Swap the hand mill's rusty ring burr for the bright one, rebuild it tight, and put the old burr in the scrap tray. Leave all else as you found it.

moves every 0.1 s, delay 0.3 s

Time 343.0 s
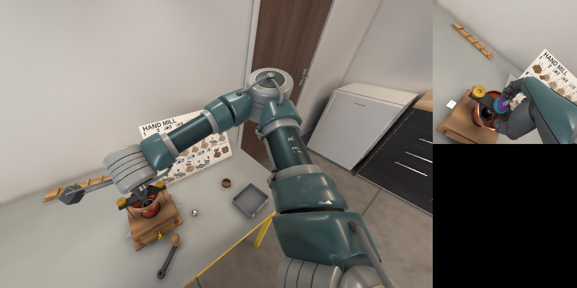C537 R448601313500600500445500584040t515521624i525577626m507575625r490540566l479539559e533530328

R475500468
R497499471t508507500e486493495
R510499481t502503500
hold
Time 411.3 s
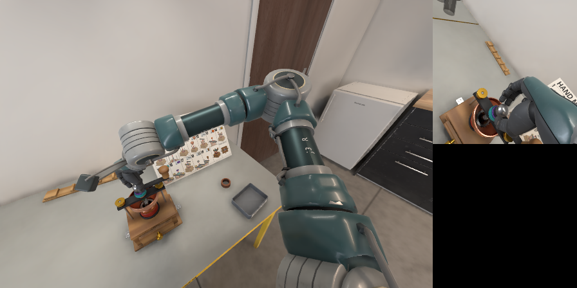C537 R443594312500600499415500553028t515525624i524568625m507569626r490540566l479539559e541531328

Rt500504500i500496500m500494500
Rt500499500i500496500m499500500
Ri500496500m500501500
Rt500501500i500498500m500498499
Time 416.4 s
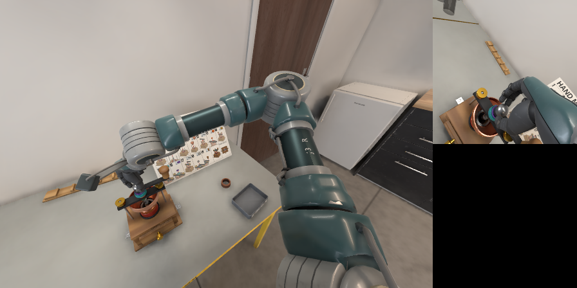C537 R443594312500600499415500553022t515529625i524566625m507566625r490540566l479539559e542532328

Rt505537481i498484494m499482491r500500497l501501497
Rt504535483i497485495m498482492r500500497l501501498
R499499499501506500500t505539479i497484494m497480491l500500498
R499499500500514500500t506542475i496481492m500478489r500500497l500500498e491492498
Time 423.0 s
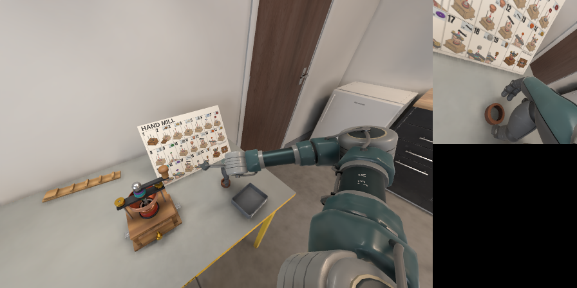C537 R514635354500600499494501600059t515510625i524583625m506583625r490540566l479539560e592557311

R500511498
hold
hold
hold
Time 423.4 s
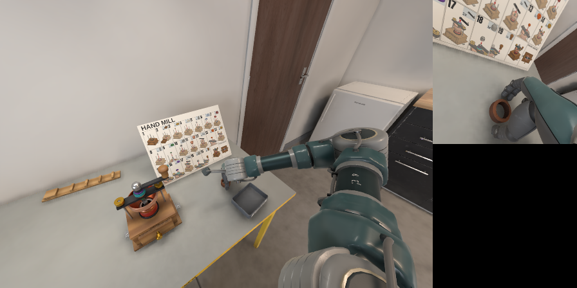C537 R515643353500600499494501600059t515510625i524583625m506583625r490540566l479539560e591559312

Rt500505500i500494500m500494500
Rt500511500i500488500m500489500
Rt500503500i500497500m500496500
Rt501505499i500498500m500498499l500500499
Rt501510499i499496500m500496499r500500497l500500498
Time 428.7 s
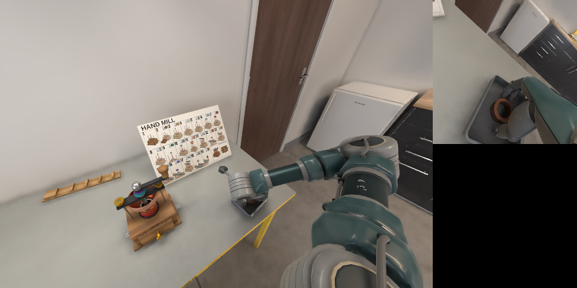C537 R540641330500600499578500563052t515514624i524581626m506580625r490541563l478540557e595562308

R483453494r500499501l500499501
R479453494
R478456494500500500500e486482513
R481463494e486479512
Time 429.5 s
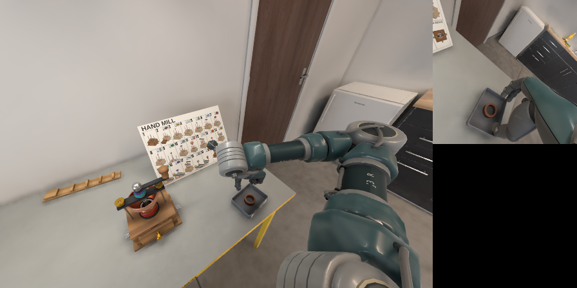C537 R529610328500600500578500563052t515514624i524581626m506580625r490540566l478539560e591553312

hold
hold
hold
hold
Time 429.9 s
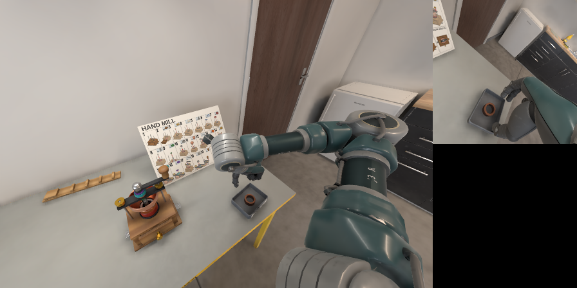C537 R528606328500600499578500563052t515514624i524581626m506580625r490540566l478539560e589548313

R499500498
hold
hold
R499500499
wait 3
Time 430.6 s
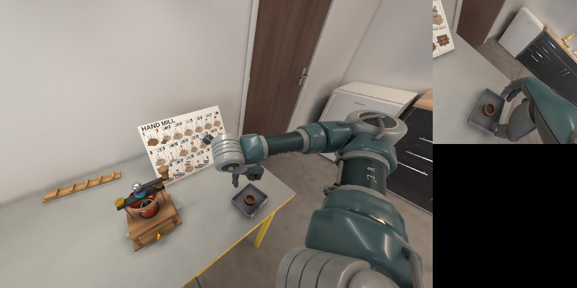C537 R527606327500600499578500563052t515514624i524581626m506580625r490540566l478539560e589548313

hold
hold
hold
hold
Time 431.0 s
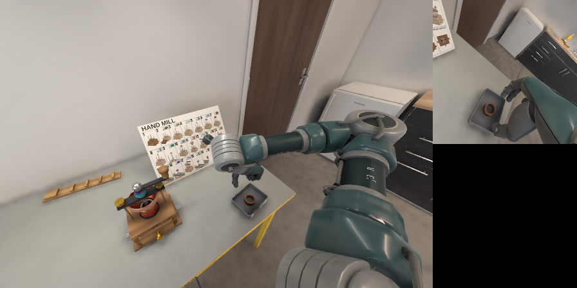C537 R527606328500600499578500563052t515514624i524581626m506580625r490540566l478539560e588548313

hold
hold
hold
hold
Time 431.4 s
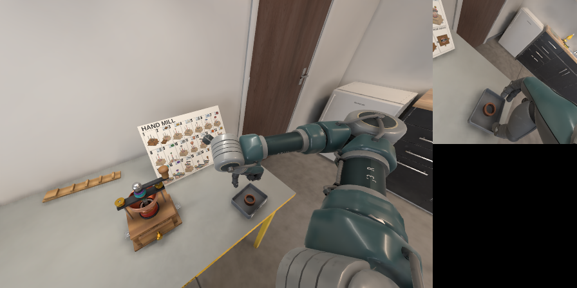C537 R527606328500600499578500563052t515514624i524581626m506580625r490540566l478539560e588548313

done
